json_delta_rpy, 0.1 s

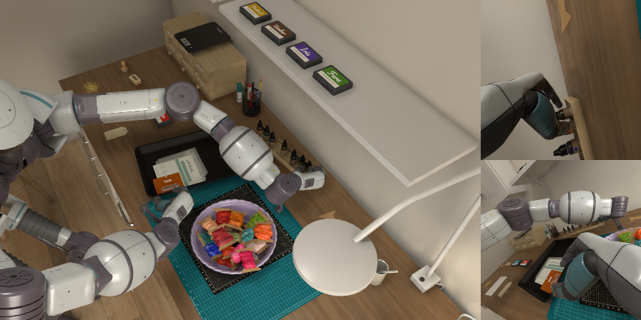R 561 134 168, -64 57 -52, 67 75 0, 27, tips 21 25 153, 22 91 154, 9 54 93. L 995 462 47, -16 89 -42, -98 -18 1, 23, tips 22 -28 153, 22 -87 155, 9 -56 89. Camera 1001 -659 1359, -16 64 -76, 97 24 0

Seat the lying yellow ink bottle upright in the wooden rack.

{"left": {"position": {"x": 0.1, "y": -0.5, "z": 1.5}, "grip": 0.18, "middle": {"middle_x": -0.5, "middle_y": 0.1, "middle_z": 1.0}}}
